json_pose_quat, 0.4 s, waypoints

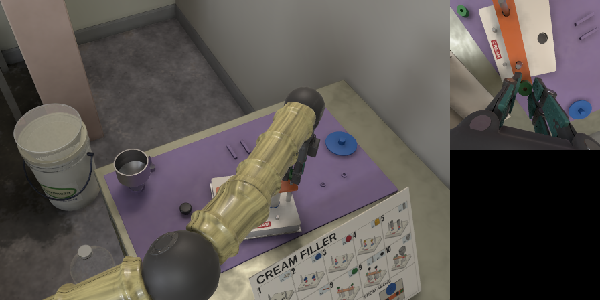R 937 -341 169, 0 0 -100, 91 42 0, 24. Base. Camera 306 -736 1132, 45 45 -77, 71 -70 0
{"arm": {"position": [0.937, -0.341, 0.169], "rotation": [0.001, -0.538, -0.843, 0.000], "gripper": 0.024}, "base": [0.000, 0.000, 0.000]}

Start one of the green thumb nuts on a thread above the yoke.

{"arm": {"position": [0.936, -0.343, 0.168], "gripper": 0.000}}
